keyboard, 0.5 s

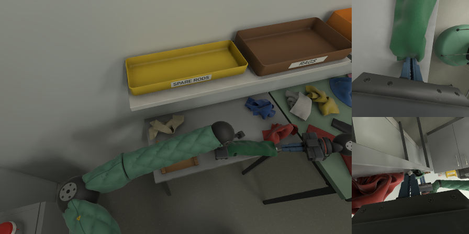R 472 718 270, -87 48 12, -13 1 -99, 4. L 174 730 259, 14 99 3, 4 3 -100, 4. Base. Camera 748, -2 85 52, 100 3 0

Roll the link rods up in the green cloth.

R> a2 f6 w1 z3 L> f1 z3
